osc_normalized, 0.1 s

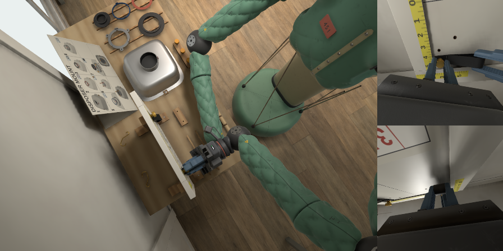R 784 118 298, 71 0 70, 0 100 0, 25. L 784 118 386, 100 0 0, 0 33 -95, 18. Base. Camera 769 112 1261, -7 -14 -99, -86 51 -1

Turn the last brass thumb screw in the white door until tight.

[0.000, 0.002, 0.000, 0.000, 0.000, 0.000, 1.00, -0.001, 0.003, 0.000, 0.000, 0.000, 0.000, 0.40, 0.000, 0.000, 0.000]
